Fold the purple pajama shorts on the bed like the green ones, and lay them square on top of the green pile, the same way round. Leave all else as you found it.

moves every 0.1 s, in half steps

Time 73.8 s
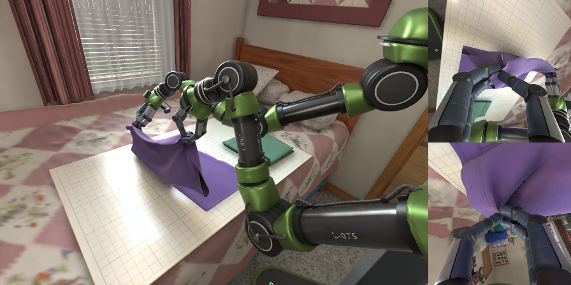C532 R427604438451571449560486421000t500496640i512508644m488507644e542581417 L482580380475596515415471545000t500505640i512493644m488492644e541603326

R509528504499500502500 L510540506496502501500
R512534505 L513546509494502502500
R512536507499500502500 L515550510494502502500
R513536511 L518550513495502504500
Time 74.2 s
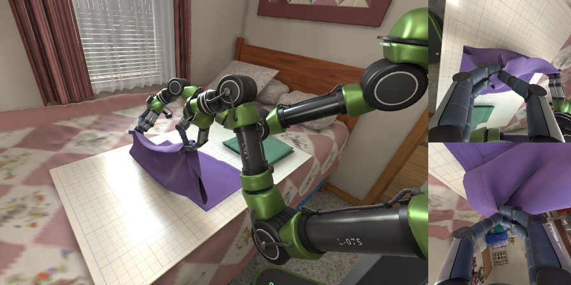C532 R429610440450570449560485421000t500496640i512508644m488507644e544584417 L484589382474596512416472547000t500505640i512493644m488492644e545607324

R516536512499500502500 L519550515494502502500
R518536513 L521550517494502502500
R520538513 L524548520494502502500
R521536515 L527550521494502502500
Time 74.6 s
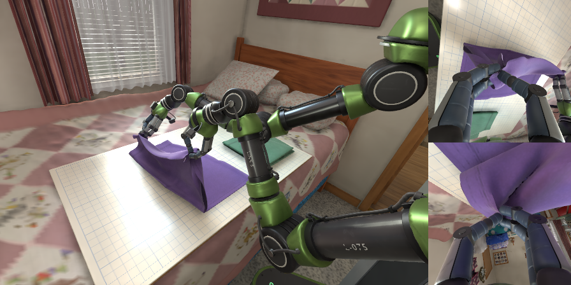C532 R431617442449569448560486422000t500496640i512508644m488507644e547587418 L488598386473596509417473549000t500505640i512493644m488492644e550610321

R521536517 L530548525494502502500
R524536518499500502500 L530548525494502502500
R522534519 L532544526
R521530517 L527538523496500501500
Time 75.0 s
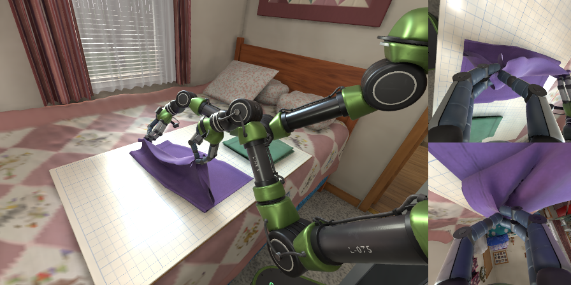C532 R435623446449568448561486422000t500496640i512508644m488507644e550590419 L492605390473596506418474551000t500505640i512493644m488492644e555612320

R518524513 L524532520496500501500
R513518511 L518526513
R510516507 L515526510500502500500
R510518507498500501500 L516532512500504500500
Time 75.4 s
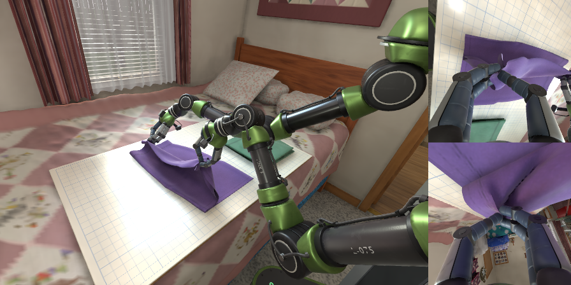C532 R437628448449568448561486422000t500496640i512508644m488507644e552591420 L496612393472596504418474551000t500505640i512493644m488492644e558613320

R515522508 L519538515499506498500
R518526513499500502500 L524544520
R519528517 L525548522499506498500
R520526519499500502500 L527548523
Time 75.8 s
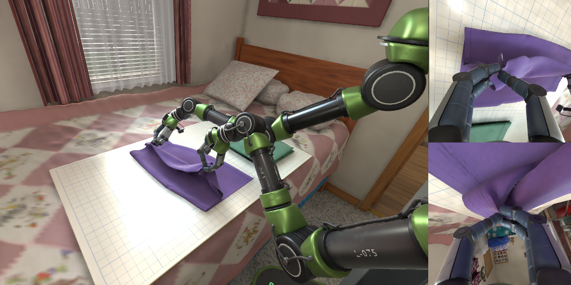C532 R440633451448567447561485422000t500496640i512508644m488507644e554592421 L500620397474596504420476554000t500505640i512493644m488492644e560614318

R519524517 L529546527499506498500
R521522517 L531544529499506498500
R522522519499500502500 L531544529499506498500
R523518523 L533542528499506498500
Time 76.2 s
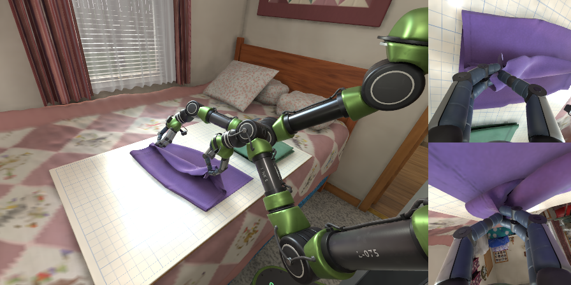C532 R444638455447566446561485422000t500496640i512508644m488507644e556593423 L505628403475597504421477557000t500505640i512493644m488492644e563615317

R525518522 L533540530
R525516522498502501500 L536538531499504498500
R527514523 L536536533499506498500
R526510524499500502500 L536534533499506498500
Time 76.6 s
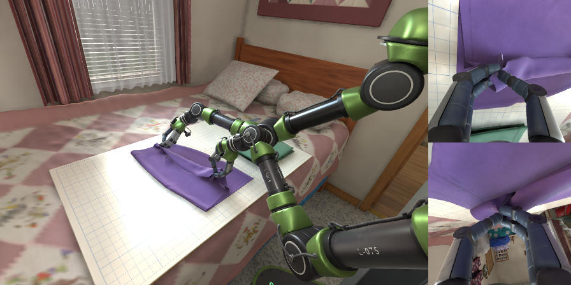C532 R448641459447565446561485422000t500496640i512508644m488507644e558594424 L511635409476597504423478560000t500505640i512493644m488492644e565615319

R525508522 L535530534499506498500
R522506519 L529524527
R518504513498500501500 L524518520
L515510510500502500500
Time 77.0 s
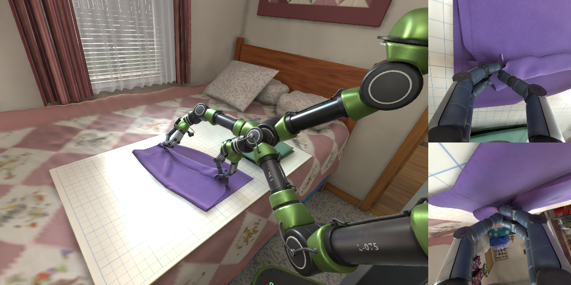C532 R452642463446564445561485422000t500496640i512508644m488507644e560595426 L516640414477597504424479562000t500505640i512493644m488492644e566614321

L507502504
hold
hold
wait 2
R502496501 L504502501
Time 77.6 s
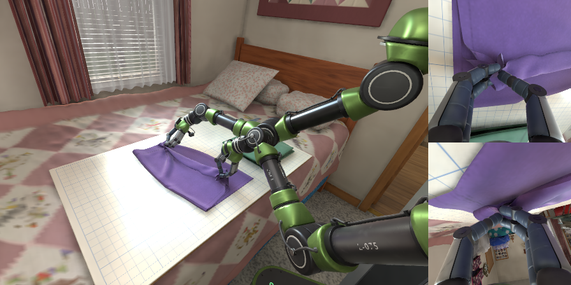C532 R452642463446564445561484422000t500496640i512508644m488507644e560595426 L517640414477597504424479562000t500505640i512493644m488492644e566614321

R505496503 L508504506
R505498505 L513506509500502500500
R507498504501500502500 L516506512
R505498505 L516508512500504500500
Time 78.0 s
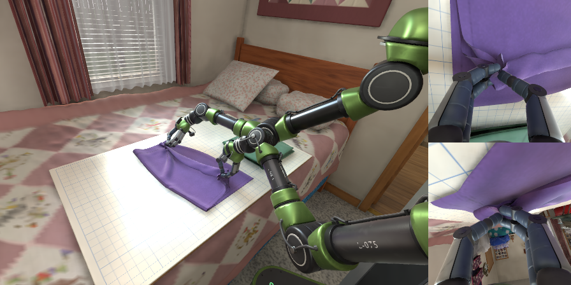C532 R452642464446564445561485422000t500496640i512508644m488507644e561595427 L519642416477597504425479563000t500505640i512493644m488492644e567613322

R507498504 L516508512
R505496505 L513508511498502501500
R505496505498500501500 L513506509498502501500
hold
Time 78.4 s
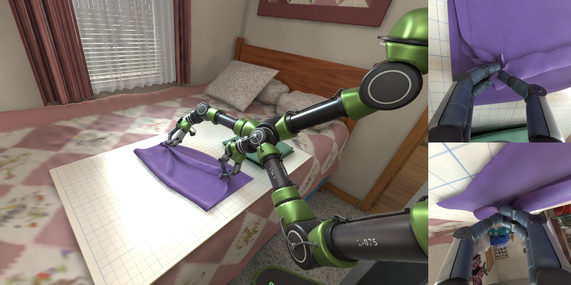C532 R453642465446563445561485422000t500496640i512508644m488507644e561595428 L521643418477597504426480564000t500505640i512493644m488492644e567613323

hold
L502498499
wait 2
Rt500517490i500483492m500485493 Lt500483491i500515493m500517492
Rt500513494i500487494m500489495 Lt500486493i500513494m500514493
Rt500511495i500489495m500490496 Lt500488494i500511495m500513494
Rt500503499i500495498m500497499 Lt500496499i500504498m500506498
Rt500490504i500505501m500507502 Lt500509504i500494502m500495501
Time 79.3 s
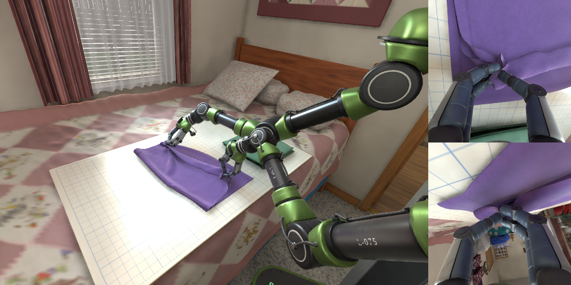C532 R453642465446563444561484422000t500495641i512509645m488508645e561594428 L521643419477597504426480564000t500505641i512492645m488491645e567613324

Rt500486504i500508501m500510502 Lt500513504i500491502m500492501
Rt500485504i500509502m500510502 Lt500514504i500491502m500491501
Rt500492502i500506501m500506501 Lt500508502
Rt500498501i500502501 Lt500503501i500498501m500498501
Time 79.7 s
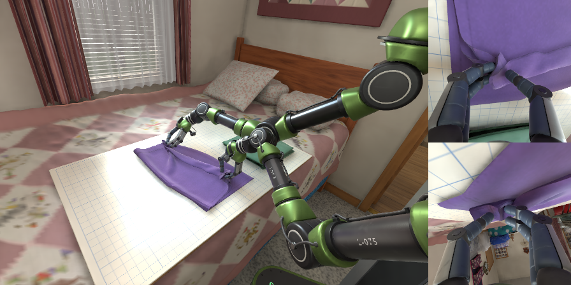C532 R453642465446563444561484422018t500482646i512517647m488517647e561594428 L521643419477597504426480564019t500519646i512483647m488483647e567613323

hold
Rt500498500i500503500m500503500 Lt500502500i500497500m500498500
Rt500497500
Rm500502500
hold
Rt500496500i500503500m500503500 Lt500503500i500497500m500496500
Rt500497500
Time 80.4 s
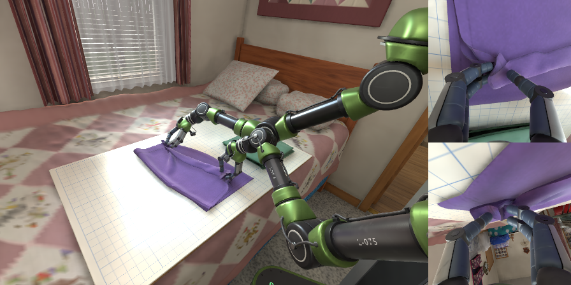C532 R453642465446563444561484422025t500479646i512520647m488520647e561594428 L521643419477597504426480564024t500521646i512480647m488480646e567613323

Lt500503500
hold
Rt500496500i500504500m500504500 Lt500504500i500496500m500496500
hold
Rt500497500i500503500
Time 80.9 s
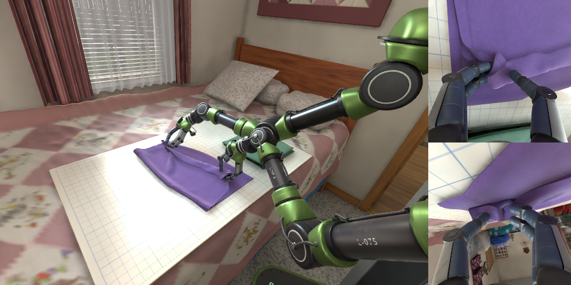C532 R453642465446563444561484422033t500474646i512525647m488525647e561594428 L521643419477597504426480564034t500526646i512475647m488475647e567613323

Rm500501500 Lm500499500
Rt500497500i500503500m500503500 Lt500503500i500497500m500497500
Li500497500
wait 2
Rt500496500i500504500m500504500 Lt500503500i500496500m500496500
